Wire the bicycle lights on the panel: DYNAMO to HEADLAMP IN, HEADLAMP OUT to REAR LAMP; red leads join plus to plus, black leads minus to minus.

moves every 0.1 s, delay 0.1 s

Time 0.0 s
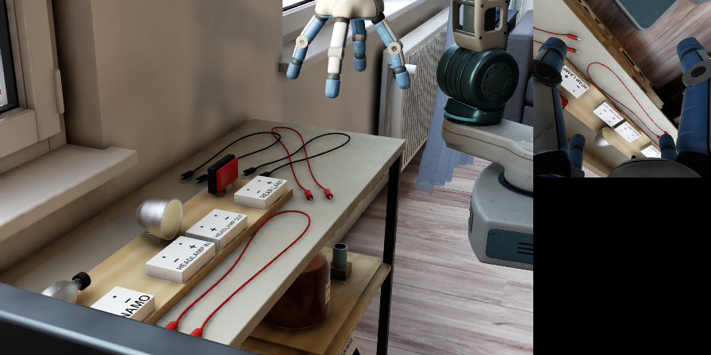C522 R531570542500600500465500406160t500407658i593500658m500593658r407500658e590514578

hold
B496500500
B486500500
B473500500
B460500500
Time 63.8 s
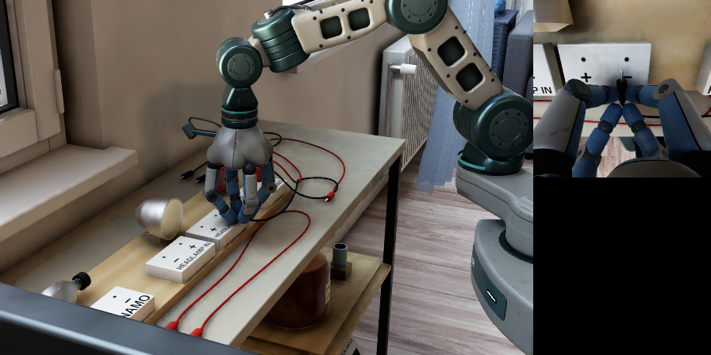C522 R487628532500600500594500534013t500482658i519500658m500513656r486500656e554540542

R500502500m500506502
R500503500t500499500m500506502r497500501
R501505500500500501500m500506502
R501506499503500507500
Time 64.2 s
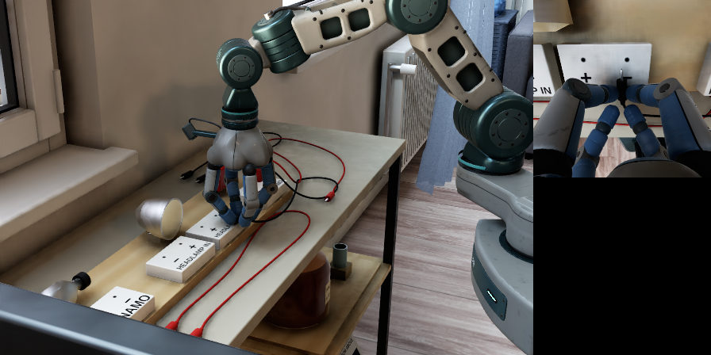C522 R487628532499600500594501534018t500481657i519500657m500518657r482500657e554540542

R502507499506500513500m500505502
R503507499508500516500m500504501
R502507499508500517500
R502508499508500517500
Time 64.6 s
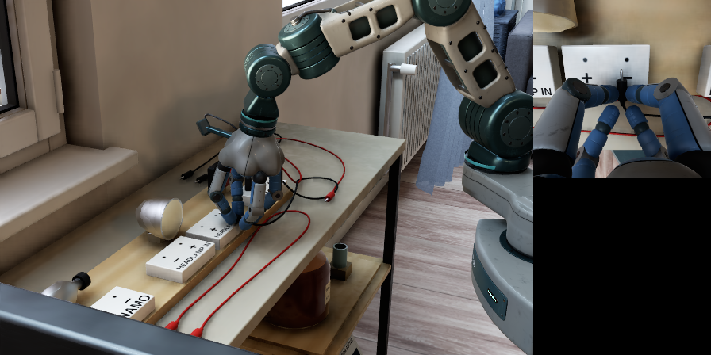C522 R487629532477597510592518535020t500481657i519500657m500520658r481500657e565535539

R502508500508500517500m500502501
R501508500508500517500e517501491
R501508500508500517500m500501501
R501508500508500516500i499500500
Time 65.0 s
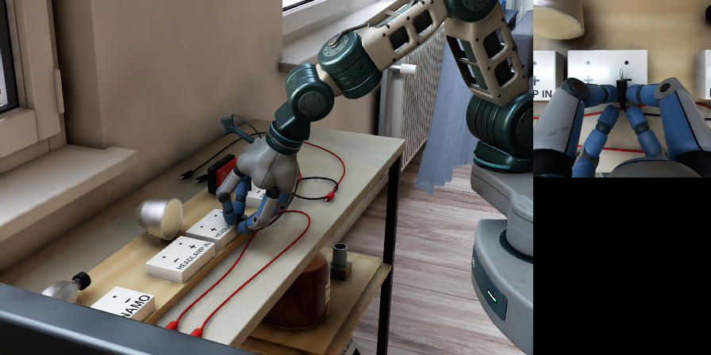C522 R487630532456588520586534538021t500480658i520500657m500521658r481500657e572534537

R500507501508500516500i499500500e514514485
R500507501508500517500e520524481
R502506500508500516500i498500500m500500501e520526479
R500505499505500510500e513517486
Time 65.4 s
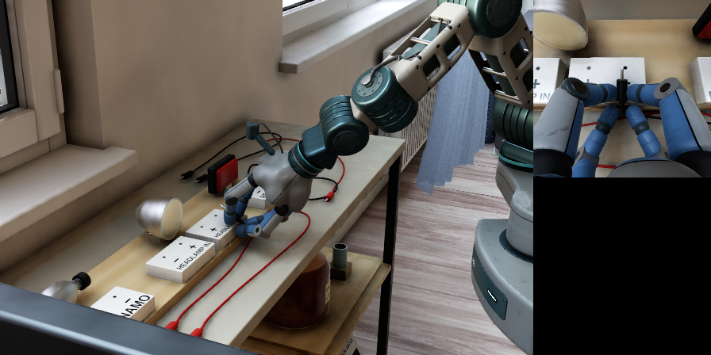C522 R487631532435570530574551543022t500479658i521500658m500520658r481500657e580542528

Rt500502499e505508494
Ri497500499
Ri496500499m500500499
Rt500502499
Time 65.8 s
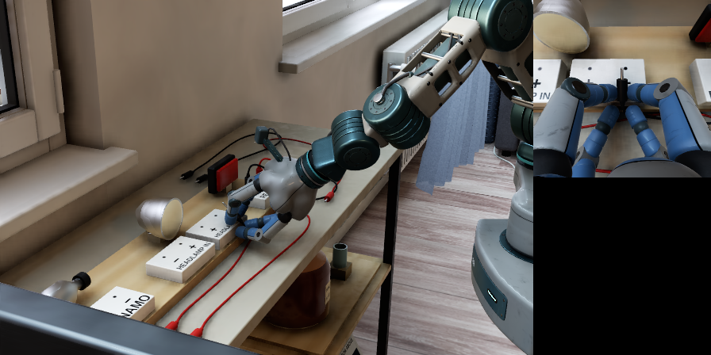C522 R487632532433567532573552544021t500480658i521500658m500520658r481500657e582544527

Rt500503499i496500498
R499501500i495500498r499500501
R500501499t500501499i496500498m500498500r501500500
R501500499t500504498i492500497m500495498r504500498
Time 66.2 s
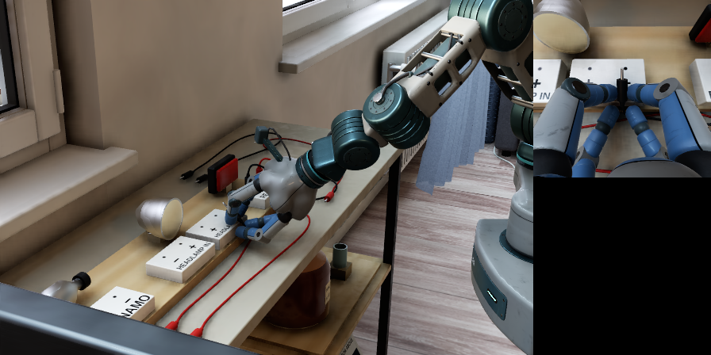C522 R487632532433567532573552544021t500480658i520500658m500520657r481500657e582544527

R502500499t500505498i490500496m500492497r507500497
hold
hold
R500500500
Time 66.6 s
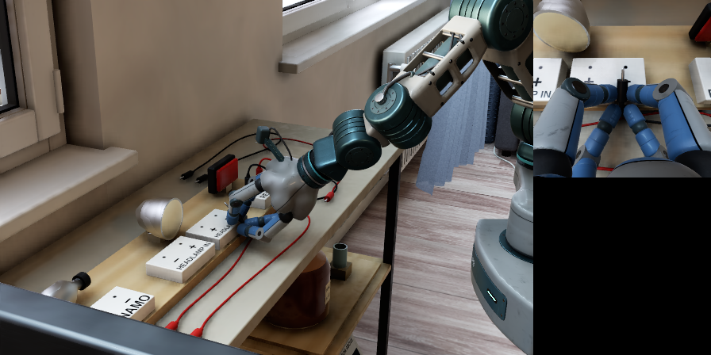C522 R488631532433567532573552544016t500480657i519500658m500515656r486500655e582543527

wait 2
R500498500
R501495499
R500491500499499498500
R499489500498497495500
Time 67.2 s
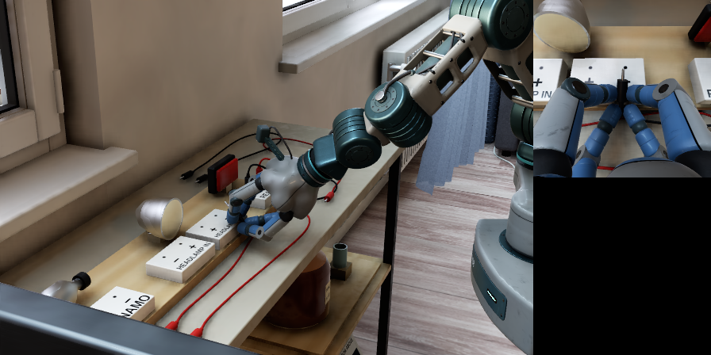C522 R488630531433567531573552544016t500480657i519500658m500515656r486500655e583542528

R498490502497496492500e500488515
R498490502496496491500e498488516
R497492502496496491500
R497493502496496491500
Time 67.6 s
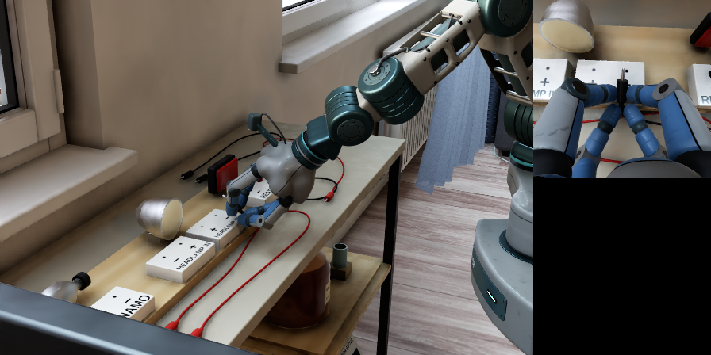C522 R488627532438575525576547546016t500480657i519500658m500515656r486500655e583539532

R497495502496496491500
R496496502497496491500
R496496502497496491500
R496497503497496491500
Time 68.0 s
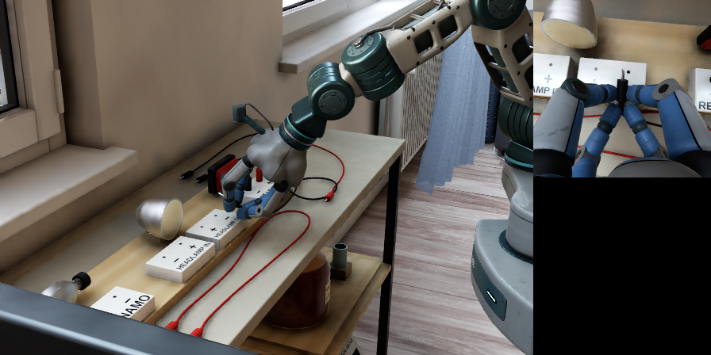C522 R486624532449584517579538549016t500480657i519500658m500515656r486500655e581537537

R496497503497496491500
R495497503497496491500
R495497502497496491500
R496497503498496491500
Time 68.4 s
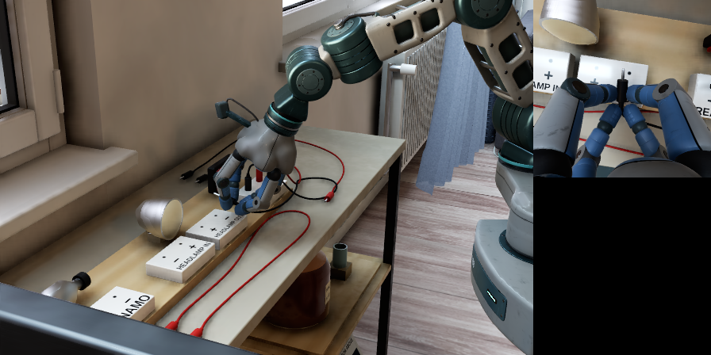C522 R485623534460591511580529552016t500480657i519500658m500515656r486500655e576538540

R496496503498496491500
R495496503498496490500
R495497502498496490500
R495498502498496491500
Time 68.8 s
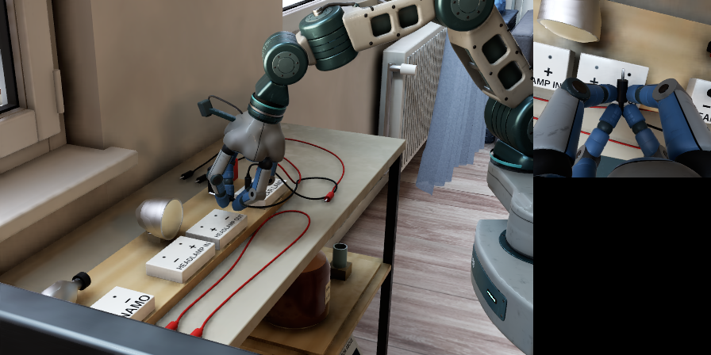C522 R484622534470595507581521555016t500480657i519500658m500515656r486500655e571539542

R496498502498497491500
R496498502498497491500
R496498501499496491500
R497498501499496490500
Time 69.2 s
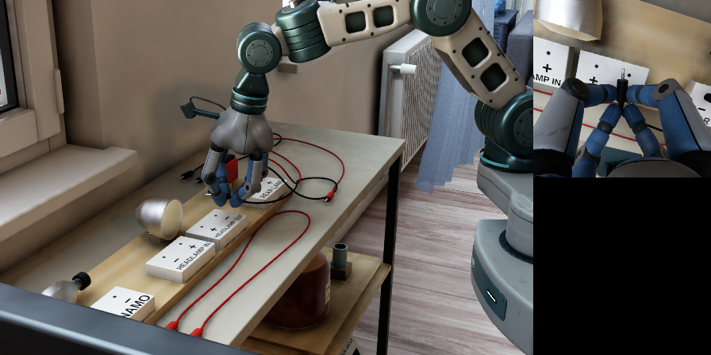C522 R482621535485599502579511560016t500480657i519500658m500515656r486500655e561542543

R497498501499496490500
R497498502499496491500
R498498501499497493500
hold
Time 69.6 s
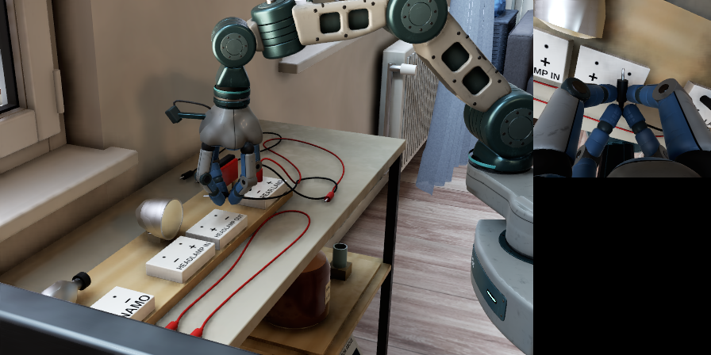C522 R481620536498600500576501564016t500480657i519500658m500515656r486500655e553545544

hold
hold
hold
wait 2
R504502497500507502500
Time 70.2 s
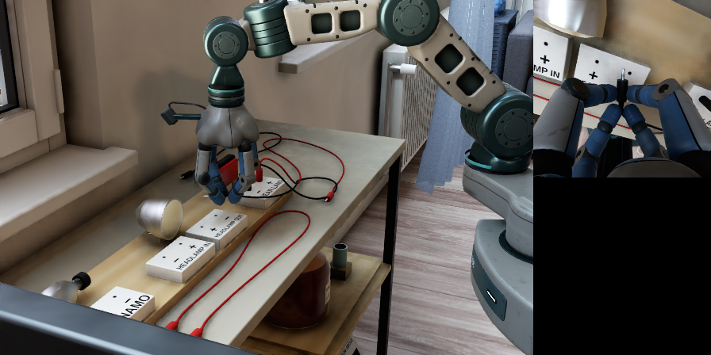C522 R481620536500600500576500565016t500480657i519500658m500515656r486500655e552545544

R508504495501513503500
R510504495501516503500
R509505494501516503500
R509504494501516504500e513498498
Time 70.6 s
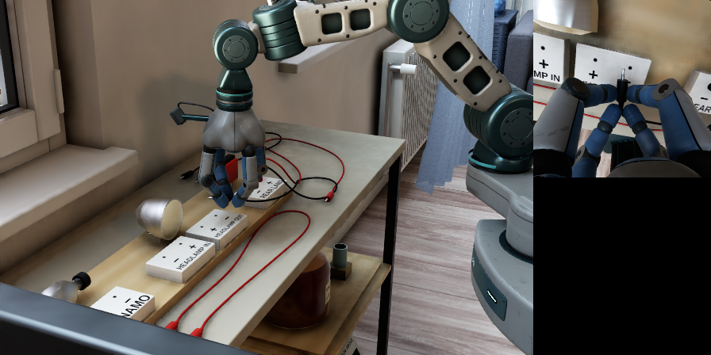C522 R484622534497600501587502550016t500480657i519500658m500515656r486500655e557543543

R509505494501515504500e514499496
R507511496502509505500
R505515497503503507500
R503510498
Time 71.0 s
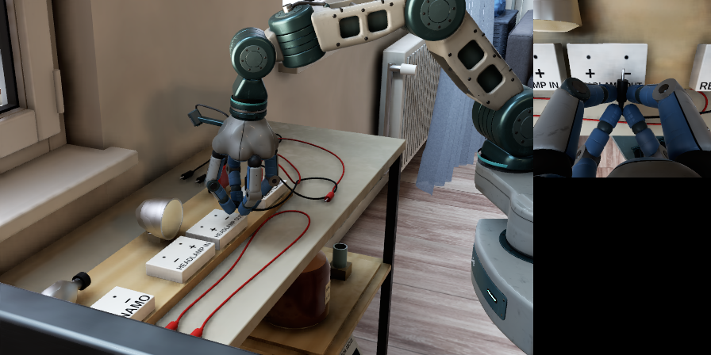C522 R487624532491600504594507535016t500480657i519500658m500515656r486500655e561542541

R501503500501500502500
hold
hold
hold
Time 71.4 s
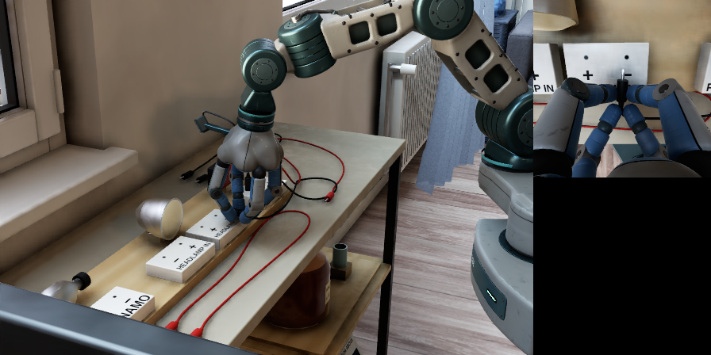C522 R488627532487599506593510535016t500480657i519500658m500515656r486500655e564542540

R499502500i493500497m500498499r501500500
R498504501t500504498m500499499
R498505501t500503499i495500498m500501500r499500501
R499504500t500501499i499500499m500503501r496500501
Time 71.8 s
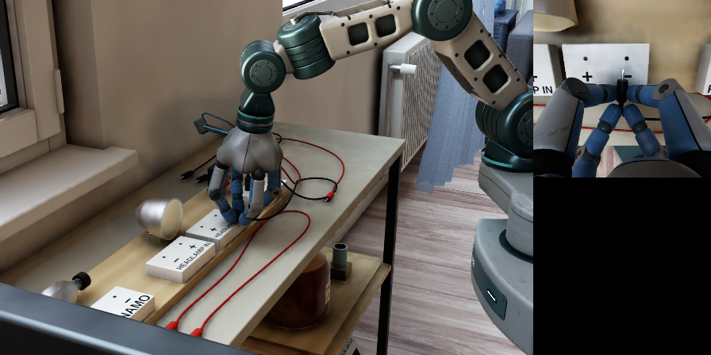C522 R487628532487599506593510535016t500480657i519500658m500516656r486500656e563542540

R500502500t500499500i502500500m500505502r494500502
R500502500r494500502
R500504500i502500500m500504501r496500501
R500506500500500501500
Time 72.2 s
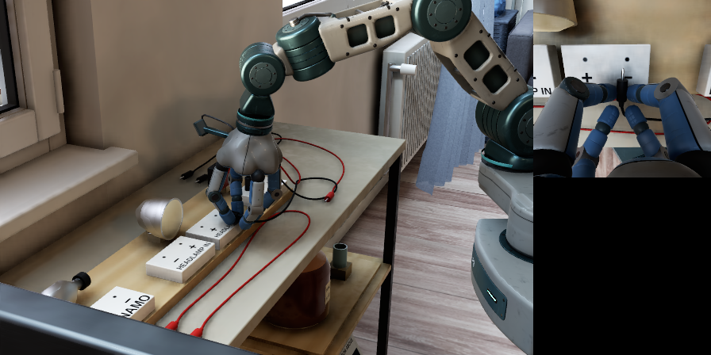C522 R487629532487599506593510535021t500479657i520500657m500519657r480500658e563542540

R501507500503500507500m500503500
R502507499506500513500
R502508500508500516500m500502501
R502508500508500516500m500502501
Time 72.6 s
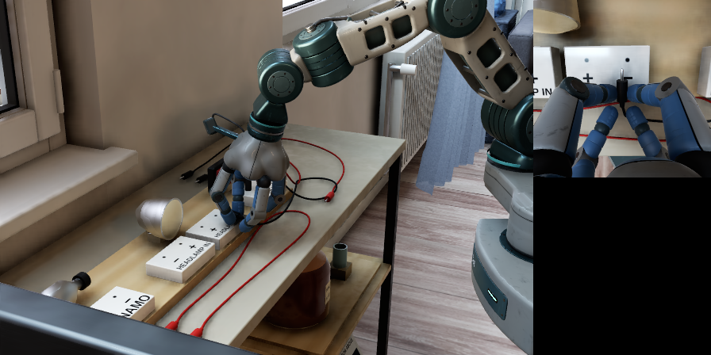C522 R487629531470595513590523536022t500480657i520500657m500521657r479500658e570540538

R502508500508500516500t500499501i502500501
R501508501508500516500
R501508501508500516500
R501508501508501516500i500500501
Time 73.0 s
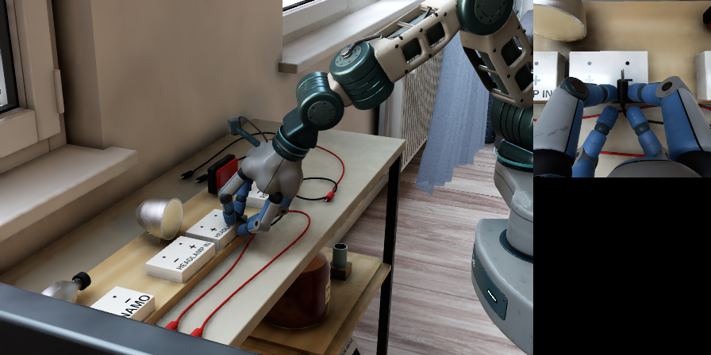C522 R487631531448582523582541539023t500480657i522500658m500521658r479500658e578539533

R501507501508500516500t500499501e508512483
R500506501508500515500t500499501i499500500e511518481
R501505500505500510500m500500501e508515486
R500503500i498500499m500499500
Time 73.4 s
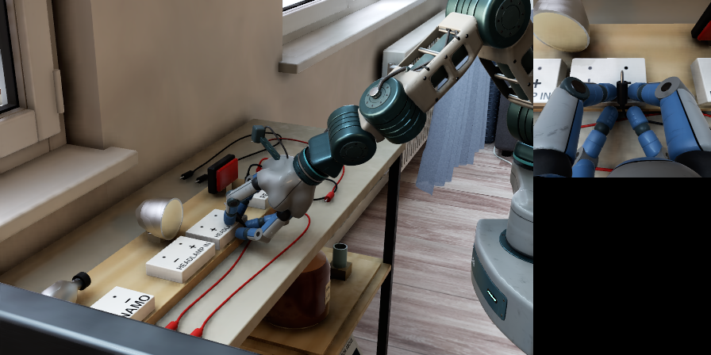C522 R487632532432567531573553544025t500478658i522500658m500522658r479500658e582544527

hold
hold
R499501500t500501499i498500499
R500500500t500502499m500494499r505500500
R501500500
